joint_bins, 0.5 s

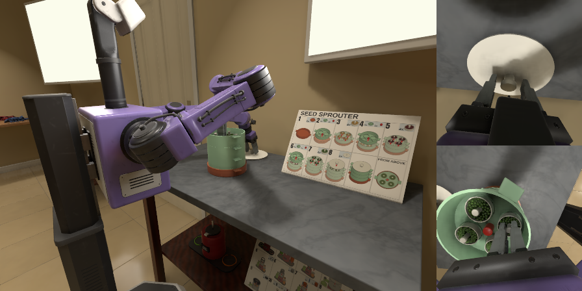R joints 118 20 79 94 -31 -106 -13, 455 -8 177, 0 0 -100, -88 -47 0, 11. L joints 94 3 70 38 -65 -75 -120, 731 78 31, 37 1 -93, -4 100 0, 53. Torso joints 644. Base. Camera -106 -715 396, 58 76 -28, 79 -61 -4

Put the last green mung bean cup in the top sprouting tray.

128 128 128 128 128 128 128 72 128 128 128 127 128 128 128 0 128 128 128 128
